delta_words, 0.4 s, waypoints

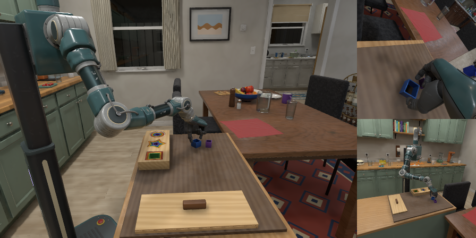R 80 436 928, 1 100 -1, 78 0 62, 29, tips 15 16 124, 15 78 125, 7 43 74, -10 41 66, -21 39 59. Base. Camera 492, -1 34 94, 100 2 0

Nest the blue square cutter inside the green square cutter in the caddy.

R down 11 tipaway 1 close 25t500511500i500488500m500500499r500500500l500500500 B500500500
